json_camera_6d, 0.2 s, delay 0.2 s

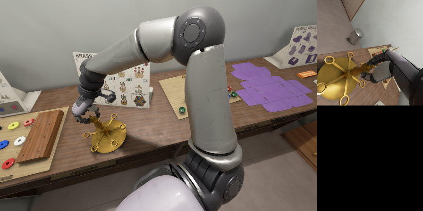R -264 53 424, -1 58 81, -77 51 -37, 22, tips 13 21 104, 16 59 106, 4 53 104, -9 36 46. Base. Head -31 54. Camera 558, 0 -59 -81
{"arm": {"position": [-0.264, 0.053, 0.424], "rotation": [0.632, 0.633, -0.446, -0.775, 0.512, -0.371], "gripper": 0.022, "thumb": [0.013, 0.021, 0.104], "index": [0.016, 0.059, 0.106], "middle": [0.004, 0.053, 0.104], "ring": [-0.009, 0.036, 0.046]}, "base": [0.000, 0.000, 0.000], "head": [-0.538, 0.941]}

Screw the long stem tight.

{"arm": {"position": [-0.261, 0.056, 0.422], "rotation": [0.634, 0.629, -0.450, -0.773, 0.515, -0.370], "gripper": 0.044, "thumb": [0.013, 0.012, 0.105], "index": [0.019, 0.066, 0.106], "middle": [0.005, 0.070, 0.105], "ring": [-0.009, 0.034, 0.053]}, "base": [0.000, 0.000, 0.000], "head": [-0.537, 0.941]}
